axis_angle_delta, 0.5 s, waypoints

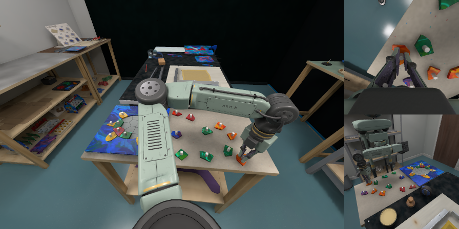R 531 -264 29, -1 0 -100, 79 62 0, 10. Base. Camera 239 7 495, 74 6 -67, 9 -100 0

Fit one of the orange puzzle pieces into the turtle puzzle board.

position: 0.3 1.1 3.0; rotation: -0.02 -0.01 1.00 3.0; gripper: 0.7
base: 0.0 0.0 0.0
